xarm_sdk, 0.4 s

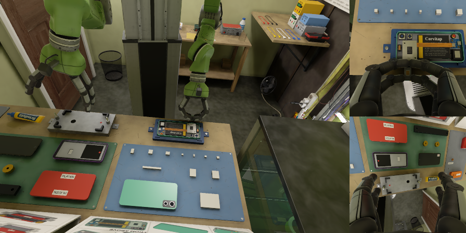R 354 -276 202, 6 -33 -94, -19 -93 31, 126, tips 18 -74 147, 18 74 147, -18 74 147, -18 -74 147. L 305 132 23, 47 -10 -87, -22 -98 0, 0, tips 18 9 130, 18 -5 130, -18 -13 131, -18 14 131. Base. Camera 797 -47 550, -69 15 -71, 14 99 7
right.set_servo_cartesian([354.3, -275.7, 202.3, 161.5, -6.6, -9.1])
right.set_gripper_position(850)
right.move_thumb(18.4, -73.9, 146.6)
right.move_index(18.4, 73.8, 146.7)
right.move_middle(-18.4, 73.8, 146.7)
right.move_ring(-18.4, -73.8, 146.7)
left.set_servo_cartesian([305.4, 131.6, 22.5, -179.9, -29.0, -12.5])
left.set_gripper_position(0)
left.move_thumb(18.4, 8.6, 129.9)
left.move_index(18.4, -4.5, 130.0)
left.move_middle(-18.4, -12.9, 130.6)
left.move_ring(-18.4, 13.5, 130.9)
base.move(0.0, 0.0, 0.0)

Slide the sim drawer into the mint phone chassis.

right.set_servo_cartesian([354.3, -275.8, 202.2, 161.5, -6.6, -9.1])
right.move_thumb(18.4, -73.8, 146.7)
right.move_index(18.4, 73.6, 146.7)
right.move_middle(-18.4, 73.6, 146.7)
right.move_ring(-18.4, -73.6, 146.7)
left.set_servo_cartesian([315.5, 129.4, 19.0, -180.4, -29.1, -12.0])
left.set_gripper_position(3)
left.move_thumb(18.4, 7.4, 129.2)
left.move_index(18.4, -1.7, 128.3)
left.move_middle(-18.4, -9.0, 128.7)
left.move_ring(-18.4, 9.5, 129.0)
base.move(0.1, -0.1, 0.0)
